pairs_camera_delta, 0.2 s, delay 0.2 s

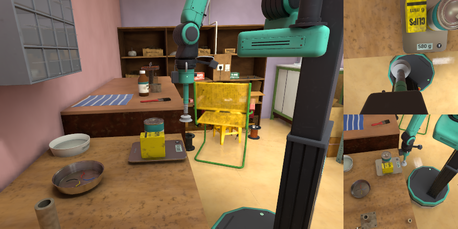R 48 19 700, 2 96 29, -8 -29 95, 40. Camera 397, -3 -95 -30

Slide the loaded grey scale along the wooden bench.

done
